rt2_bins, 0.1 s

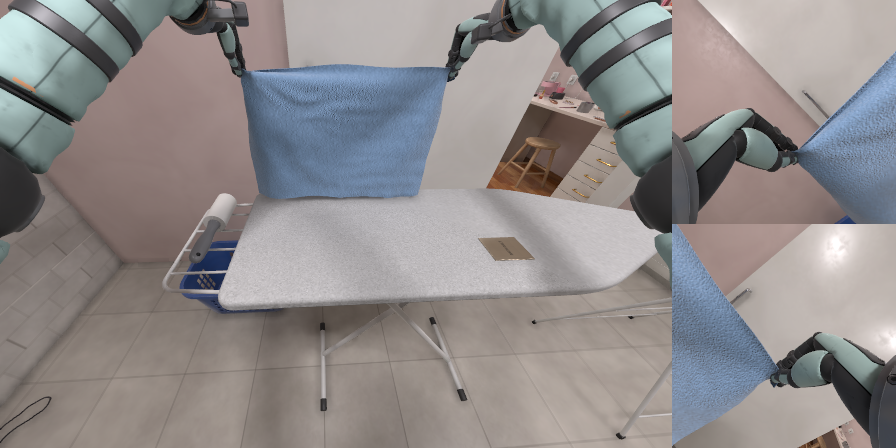R 784 -283 1194, 47 -3 -88, 87 17 46, 0, tips 14 37 105, 19 44 106, 4 37 106. L 783 152 1196, 45 -6 -89, -89 -2 -45, 0, tips 12 -32 105, 19 -41 105, 3 -37 105. Camera 237 -6 1246, 76 -6 -64, -6 -100 2

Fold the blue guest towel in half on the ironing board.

0 126 128 126 128 132 130 255 128 128 128 128 128 128 128 128 128 127 128 126 128 132 126 255 128 128 128 128 128 128 128 128 128
